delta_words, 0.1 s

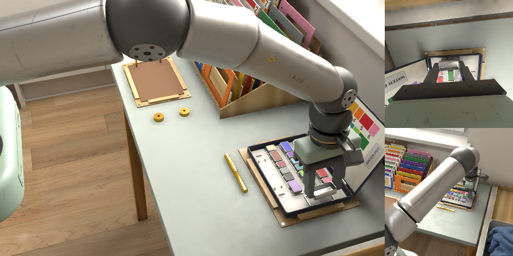R 255 679 580, 10 99 -10, -95 6 -31, 49. Base. Camera 726, 0 67 74, 100 0 0

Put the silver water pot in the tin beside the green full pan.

R down 4 close 3 B500500500
